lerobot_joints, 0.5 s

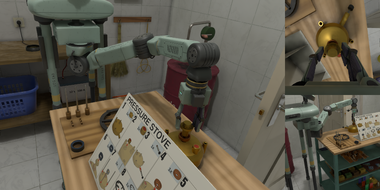R joints -50 113 94 56 68 100 -164, 821 220 153, 0 0 -100, 39 92 0, 52. Torso joints 606. Base. Camera 1225 -196 563, -76 43 -49, 46 89 7
{"j1.pos": -49.6, "j2.pos": 113.4, "j3.pos": 94.1, "j4.pos": 55.6, "j5.pos": 68.5, "j6.pos": 99.9, "j7.pos": -164.1, "grip.pos": 44, "t1.pos": 605.7, "forward.pos": 0.0, "left.pos": 0.0, "turn_left.pos": 0.0}

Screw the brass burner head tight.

{"j1.pos": -49.6, "j2.pos": 113.4, "j3.pos": 94.1, "j4.pos": 55.6, "j5.pos": 68.5, "j6.pos": 99.9, "j7.pos": -164.2, "grip.pos": 9, "t1.pos": 605.7, "forward.pos": 0.0, "left.pos": 0.0, "turn_left.pos": 0.0}
